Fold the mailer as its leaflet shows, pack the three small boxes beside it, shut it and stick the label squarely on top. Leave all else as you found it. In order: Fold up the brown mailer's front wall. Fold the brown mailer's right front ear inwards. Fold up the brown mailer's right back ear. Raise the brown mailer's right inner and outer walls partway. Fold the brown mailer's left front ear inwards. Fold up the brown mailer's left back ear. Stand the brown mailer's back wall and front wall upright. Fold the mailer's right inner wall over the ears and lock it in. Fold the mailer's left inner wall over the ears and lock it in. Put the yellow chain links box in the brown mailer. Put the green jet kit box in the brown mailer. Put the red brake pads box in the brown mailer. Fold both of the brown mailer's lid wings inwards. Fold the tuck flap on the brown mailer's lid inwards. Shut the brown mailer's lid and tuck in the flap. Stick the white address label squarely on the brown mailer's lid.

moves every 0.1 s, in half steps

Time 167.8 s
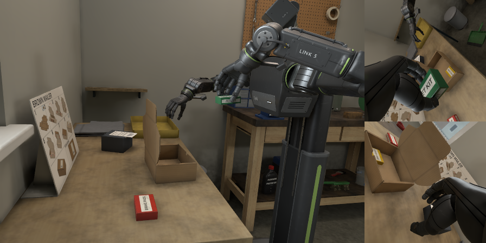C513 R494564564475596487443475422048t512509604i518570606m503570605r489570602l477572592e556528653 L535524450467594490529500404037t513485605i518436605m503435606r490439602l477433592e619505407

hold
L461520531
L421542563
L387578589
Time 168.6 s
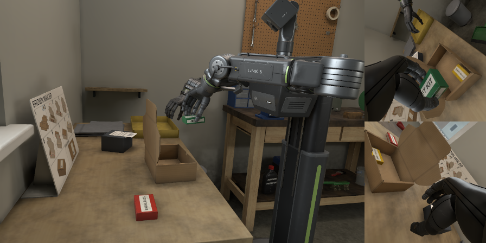C513 R494564564475596487443475422048t512509604i518570606m503570605r489570602l477572592e556528653 L509546469469594490530500405037t513485605i517435606m503435606r490439602l477433592e592504409

L386654595
L391662591
L397662585m501506498r500501500l500501500
L420646569
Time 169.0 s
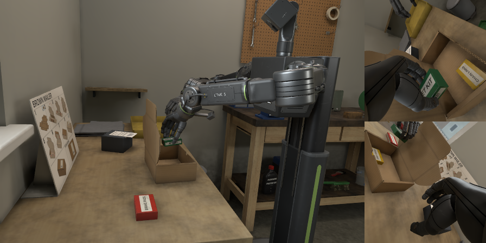C513 R494564564475596487443475422048t512509604i518570606m503570605r489570602l477572592e556528653 L492571482469594490531500405037t513485605i518436606m503435605r490439602l477434592e570511418

L446624549
L472606528e457550542
L487596513
L497594505
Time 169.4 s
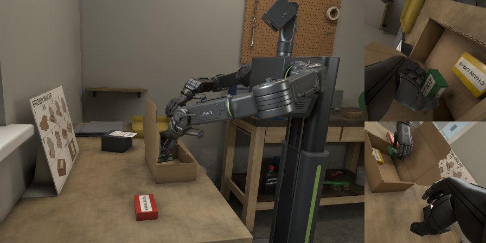C513 R494564564475596487443475422048t512509604i518570606m503570605r489570602l477572592e556528653 L487587487468594490530500405037t513485605i518436606m503436605r490439602l477434592e561520426

L500590500
L503578499
L503560499t500491498i500505499m500504499l500501500
L503538499t500497500i500502500m500501500
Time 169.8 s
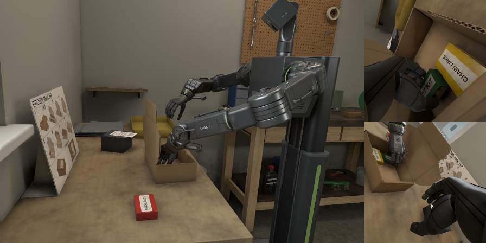C513 R494564564475596487443475422048t512509604i518570606m503570605r489570602l477572592e556528653 L486599487468594490530500405038t513486604i518436605m503436605r490439602l477435592e560527428

L503520499t500501500i500499500m500499500r500499500l500499500
L503508499t500501500i500498500m500499500r500498500l500498500
Lt500501500i500498500m500498500r500497500l500497500
Lt500502500i500497500m500497500r500496501l500496500
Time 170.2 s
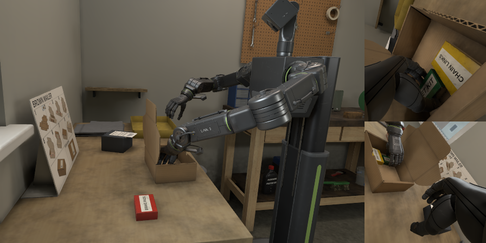C513 R494564564475596487443475422048t512509604i518570606m503570605r489570602l477572592e556528653 L486601487467594490530500405042t514488605i518434606m503434606r490439601l477433592e560528429

Lt500504500i500496500m500495500r500492501l500494500
Lm500497500r500489501l500497500
Lt499502500r500489500l500498500
Lr500492500
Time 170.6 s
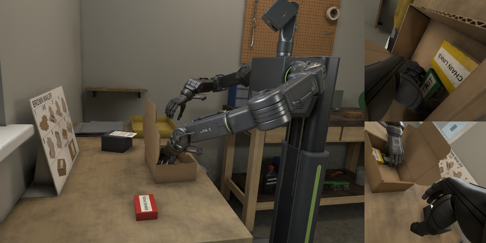C513 R494564564475596487443475422048t512509604i518570606m503570605r489570602l477572592e556528653 L486601487467594490531500405049t513491605i518430605m503430606r490427602l477428592e560528429

Lr500499500
L505490499r500503500
L512450495r500504500
L521406487e519446467
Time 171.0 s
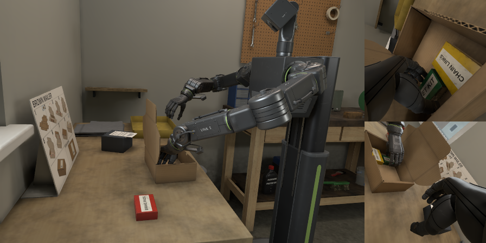C513 R494564564475596487443475422048t512509604i518570606m503570605r489570602l477572592e556528653 L487598487467594490531500405049t513491605i518430605m503430606r490429602l477428592e560528428

L537372476e539426449
L556362461501496498500t500501500i500499500m500499500r500499500l500499500
L571368442505478496500r500499500
L577380424511454493500t500503500i500497500m500497500r500497500l500498500
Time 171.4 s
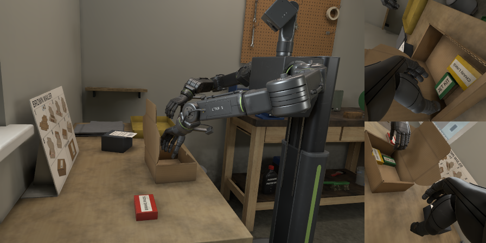C513 R494564564475596487443475422048t512509604i518570606m503570605r489570602l477572592e556528653 L495578481468594489535501406050t513492605i518429605m503429606r490428602l477427592e568517420

L572398401515434490500l500498500
L561420380518420490500t500503500i500497500m500497500l500498500
L535452361520414489500t500503500i500497500m500497500r500498500l500498499
L506480351520412489500t500503500i500497500m500497500r500497500l500498499
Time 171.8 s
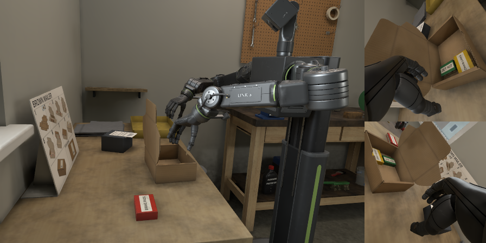C513 R494564564475596487443475422048t512509604i518570606m503570605r489570602l477572592e556528653 L503567463478597487569506428058t512496605i518425606m503425606r490426602l477424591e586511410

L474510350520412489500t500504500i500497500m500497500r500496500l500497499
L448534356519412488500i500497500m500497500e503506499
L426552366519412488500t500504500i500496500m500496500r500496500l500495498
L411566378519410488500t500503500l500496498
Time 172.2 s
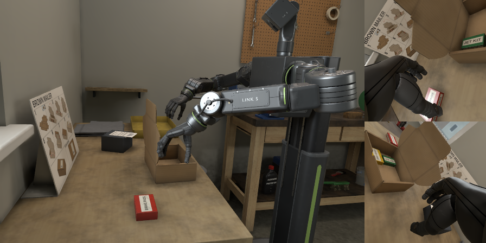C513 R494564564475596487443475422048t512509604i518570606m503570605r489570602l477572592e556528653 L496571441491599491594506467066t512500605i518421606m503421606r490421602l477421590e590512409

L403576392518410490500t500504500i500496500m500496500r500496500l500496498
L402582406517412491500t500503500i500497500m500496500r500496500
L417580428514426492500
L439570450510442494500t500501500r500499500
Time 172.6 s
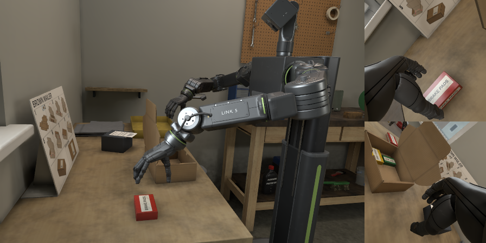C513 R494564564475596487443475422048t512509604i518570606m503570605r489570602l477572592e556528653 L482584427499600498599501511073t512503605i518418606m503417606r490417602l477420590e578517414

L465548473506462497500
L484526488
hold
hold
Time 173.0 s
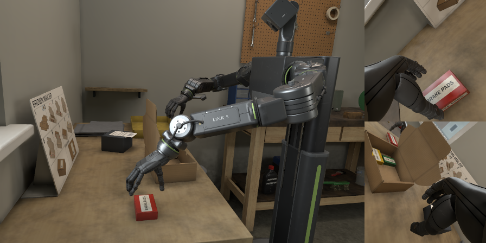C513 R494564564475596487443475422048t512509604i518570606m503570605r489570602l477572592e556528653 L479588425500600500597500523074t512504605i518418606m503417606r490417602l477420590e572521418

hold
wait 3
L501498498
hold
hold
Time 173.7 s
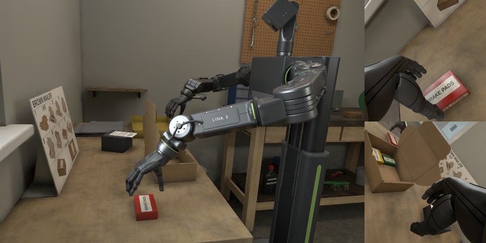C513 R494564564475596487443475422048t512509604i518570606m503570605r489570602l477572592e556528653 L478588425500600500597500523074t512504605i518418606m503417606r490417602l477420590e572521418

hold
hold
L502526501
L502552501e487520513
L503576499e477530519
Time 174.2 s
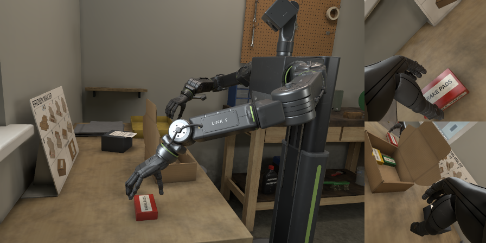C513 R494564564475596487443475422048t512509604i518570606m503570605r489570602l477572592e556528653 L478593425500600500597500523074t512504605i518418606m503417606r490417602l477420590e571522419

L501580498t500498500i500502500m500502500r500502500l500503501
L502562501t500496500i500504500m500504500r500505500l500505502
L502538501i500504500m500504500l499506502
Lt500496500i500504500m500504500r500505500l499505501
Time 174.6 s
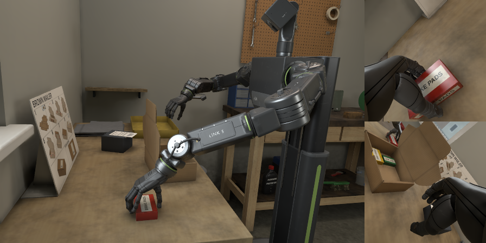C513 R494564564475596487443475422048t512509604i518570606m503570605r489570602l477572592e556528653 L478602425500600500597500523066t512500605i518422606m503421606r490421602l477427592e569526421

Lt500496500i500504500m500504500r500505500l499503500
Li500504500m500505500r500505500l500497499
Lt500497500i500504500m500505500r500505500
Lt500501500i500504500m500505500r500505500
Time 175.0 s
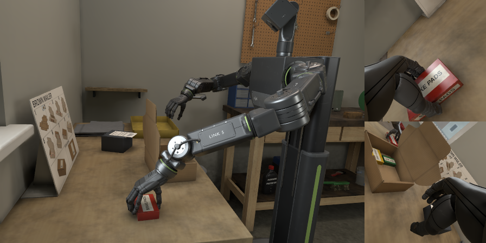C513 R494564564475596487443475422048t512509604i518570606m503570605r489570602l477572592e556528653 L478603425500600500597500523058t513497605i518427606m503427606r490428602l478428592e569527421

Lt500502500i500504500m500505500r500505500
Li500499500m500505500r500505500l499497499
L502494501m500505500r500505500
L503474499i500499500m500500499r499500500
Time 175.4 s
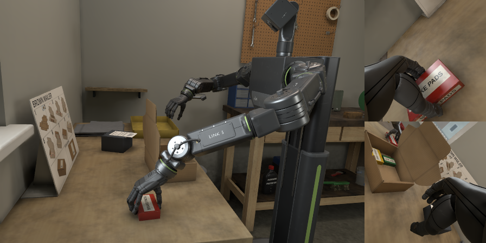C513 R494564564475596487443475422048t512509604i518570606m503570605r489570602l477572592e556528653 L478602425500600500597500523058t513500605i518427606m503431606r490433602l478427592e569527421

L503450499t500495500i500503499m500500499r500501500
L503430499t500490500i500506499m500502499r500501500
L502424501t500487501i500507500
L502440501t500488500i500506500m500505500r500502500
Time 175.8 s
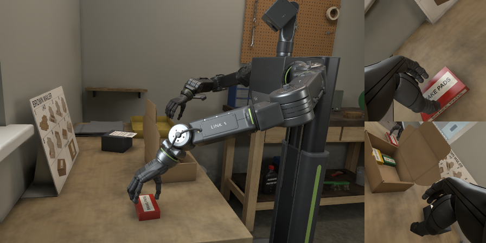C513 R494564564475596487443475422048t512509604i518570606m503570605r489570602l477572592e556528653 L478593424500600500597500523044t513490605i518433605m503433605r489433602l477427592e571523419

L502464501t500490499i500507500m500506500
Lt500502499i500502500m500501500r500502500l500500499
Lt500499499i500504500m500504500r500505500l500503500
Lt500497500i500504500m500504500r500505500l499502499
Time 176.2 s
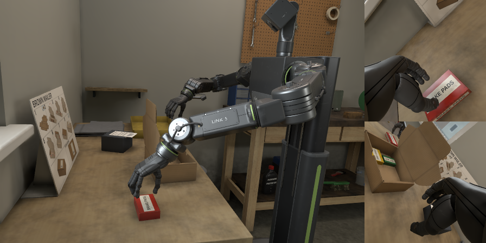C513 R494564564475596487443475422048t512509604i518570606m503570605r489570602l477572592e556528653 L478590425500600500597500523035t513486604i518438605m503438605r490437602l478430593e572521418

Lt500496500r500506500l499500499
Lt500496500i500504500m500504500r500506500
Lt500496500i500504500m500504500r500506500l500502499
Li500504500m500504500r500506500l500504500
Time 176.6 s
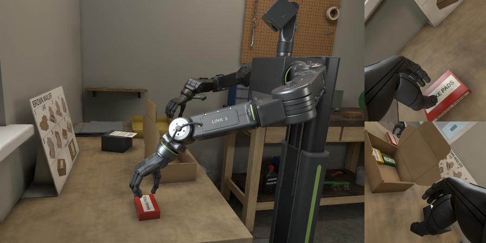C513 R494564564475596487443475422048t512509604i518570606m503570605r489570602l477572592e556528653 L478590425500600500597500523025t513481604i518444605m503443605r490444602l477431592e572521418

Lt500497500i500504500m500504500r500506500l500504500
Lt500496500i500504500m500504500r500506500l500505500
Li500504500m500504500r500506500
Lt500496500i500504500m500504500r500506500l500505500
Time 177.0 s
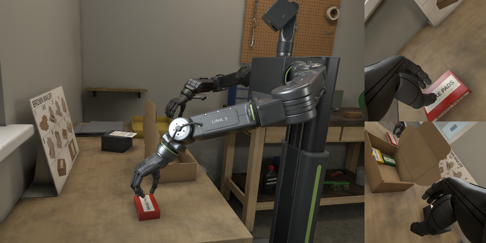C513 R494564564475596487443475422048t512509604i518570606m503570605r489570602l477572592e556528653 L478590425500600500597500523016t513477604i518448605m503448605r490452603l477437592e572521418

Lt499496500i500504500m500504500r500506500l500505500
Lt499496500i500504500m500504500r500505500l500505500
Lt500496500i500504500m500504500l500505500
Lt500496500i500505500m500504500l500505500
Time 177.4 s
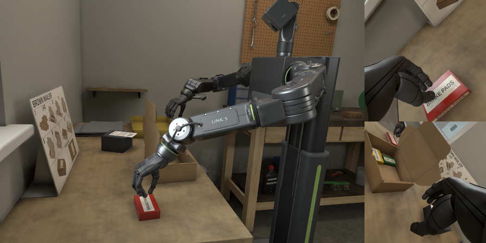C513 R494564564475596487443475422048t512509604i518570606m503570605r489570602l477572592e556528653 L478590425500600500597500523007t513472604i518453605m503453605r490457603l477443592e572521418

Lt500496500i500505500m500504500l500505500
Lt500496500i500504500m500504500l500505500
Lt500499500i500501500m500500501r500496500l500504500
Li500495500m500496500r500494500
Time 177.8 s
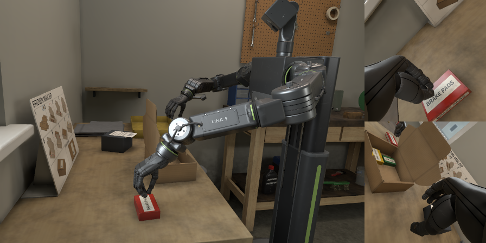C513 R494564564475596487443475422048t512509604i518570606m503570605r489570602l477572592e556528653 L478590425500600500597500523000t513469604i518457605m503456605r490456602l477449592e572521418

Lt500499500i500496500m500497500r500496500l500503500
L503498502500498500500t500503500i500493500m500494500r500494500l500498500
Lt500501500i500498500m500499500r500499500l501500500
Lt500506500i500494500m500494500r500494500l500494500
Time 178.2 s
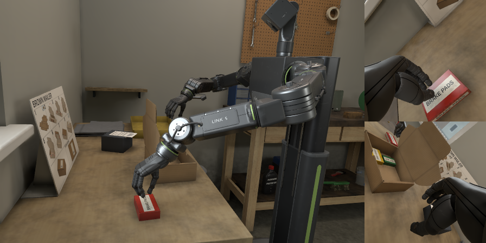C513 R494564564475596487443475422048t512509604i518570606m503570605r489570602l477572592e556528653 L478590425500600500597500524007t513470604i518451605m503451605r490451602l477449592e572521418

L502500501500498500500t500501500i500499500m500499500r500499500l500499500
Lt500506500i500494500m500494500r500494500l500494500
L503500499500496500500t500501500i500499500m500499500r500499500l500499500
L504498500t500506500i500494500m500494500r500494500l500494500
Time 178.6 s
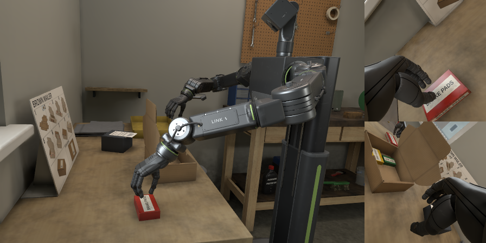C513 R494564564475596487443475422048t512509604i518570606m503570605r489570602l477572592e556528653 L478590425500600500597500525015t512475604i518447605m503446605r490446603l477444592e572521418

Lt500501500i500499500m500499500r500499500l500499500
L503498502500498500500t500506500i500494500m500494500r500494500l500495500
Lt500501500i500499500m500499500r500499500l500500499
L503500502500498500500t500506500i500494500m500495500r500494500l500495500
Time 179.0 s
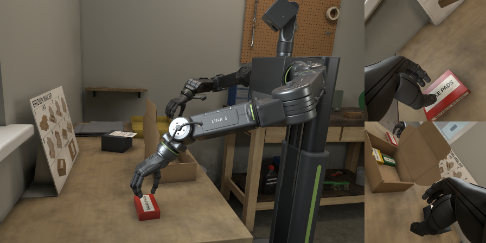C513 R494564564475596487443475422048t512509604i518570606m503570605r489570602l477572592e556528653 L479590425500600500597500526024t512479604i518443605m503442605r489442603l477441592e572521418

Lt500501500i500499500m500499500r500499500l500499500
L503500502499498502500t500506500i500494500m500495500r500495500l500494500
L503498499499498502500t500501500i500499500m500498500r500499500l500499500
L503498499500496500500t500506500i500495500m500495500r500495499l500494500
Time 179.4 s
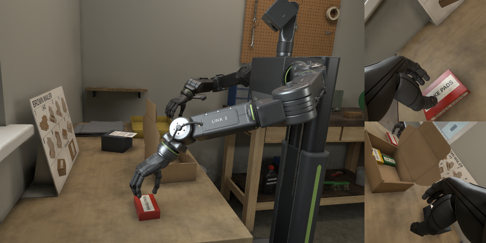C513 R494564564475596487443475422048t512509604i518570606m503570605r489570602l477572592e556528653 L479590425500600500596500527032t512483604i518438605m503438605r489438603l477437592e572522418

Lt500501500i500499500m500498500r500499500l500499500
L503500502t500506500i500495500m500495500r500495500l500495500
L503500502500498500500t500501500i500499500m500498500r500498500l500495500
Lt500506500i500495500m500495500r500495500l500494500
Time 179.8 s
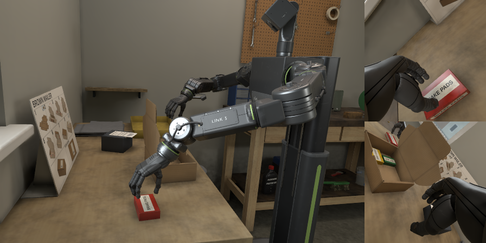C513 R494564564475596487443475422048t512509604i518570606m503570605r489570602l477572592e556528653 L479590425500600500596500529040t512487604i518435605m503434605r489434602l477430592e572522418

L502498501499498502500t501501500i500499500m500498500r500499500
L502498501t501506500i500494500m500495500r500495500l500497500
L502498501500498500500t500502500i500499500m500499500r500499500l500497500
L503498502500498500500t500506500i500494500m500495500r500494500l500497500
